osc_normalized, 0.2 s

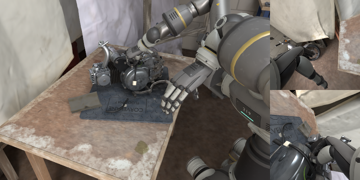R 370 -608 194, -8 -34 -94, 97 -23 -1, 2, tips 12 29 104, 13 49 105, 5 38 52, -8 37 47, -18 36 43. L 470 -50 392, 0 0 -100, -100 0 0, 81, tips 13 10 103, 18 -89 104, 3 -90 105, -11 -90 102, -24 -88 86. Camera 749 296 739, -32 -74 -59, -92 40 0

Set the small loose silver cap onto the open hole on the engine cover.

[0.003, 0.000, 0.000, -0.006, 0.000, -0.212, 1.00, 0.000, 0.000, 0.000, 0.000, 0.000, 0.000, 0.000, 0.000, 0.000, 0.000, 0.000, 0.000, 0.000, 0.000, 0.000, 0.000, 0.000, 0.000, 0.000, 0.000, 0.000, -1.00, 0.000, 0.000, 0.000, 0.000, 0.000, 0.000, 0.000, 0.000, 0.000, 0.000, 0.000, 0.000, 0.000, 0.000, 0.000]
